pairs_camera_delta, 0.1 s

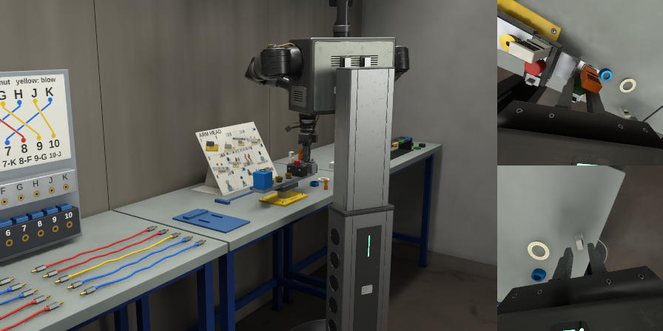R 470 -1 2422, 1 98 22, 99 2 -15, 29. L 255 -30 2267, 0 97 22, 39 -21 90, 23. Base. Camera 613, -1 -98 -22

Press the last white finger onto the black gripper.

R: position x=+0 y=+3 z=+1 rotation rx=-0.1 ry=+0.0 rz=+0.0 | L: position x=+0 y=+0 z=+0 rotation rx=-0.2 ry=-0.1 rz=+0.0 grip=-22
